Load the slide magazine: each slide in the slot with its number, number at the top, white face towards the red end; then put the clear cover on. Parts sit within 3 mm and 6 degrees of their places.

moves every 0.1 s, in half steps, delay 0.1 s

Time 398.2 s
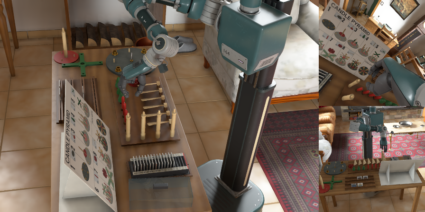C539 R484730551495600500401495486021t515529624i523565626m506564625r490540566l479539560e478660627

R414524579e525532617
R414530579e531532606
R415536578e534532593
R418542575500498500500e535532581
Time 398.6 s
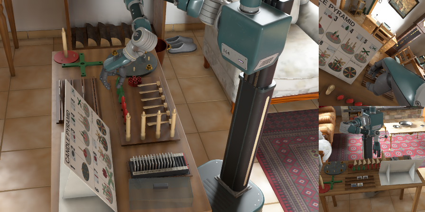C539 R465735567494600499401494486021t515529624i523565626m506564625r490540566l479539560e483666651

R420548574e533534566
R422556573e529528553
R426564568e524534543
R432572563500500503500
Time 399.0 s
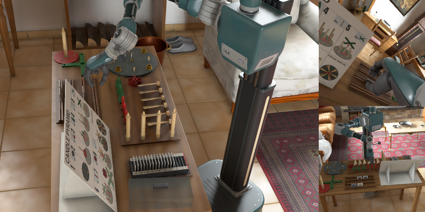C539 R448745582495600499401495485021t515529624i523565626m506564625r490540566l479539560e489672665

R440580557
R456576541
R474566525499500502500
R488548511
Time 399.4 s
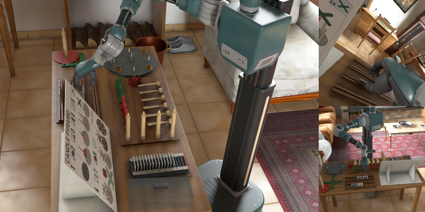C539 R435761594495600500401495485021t515529624i523565626m506564625r490540566l479539560e491677668

R497532503
R501514498
R503504500
hold
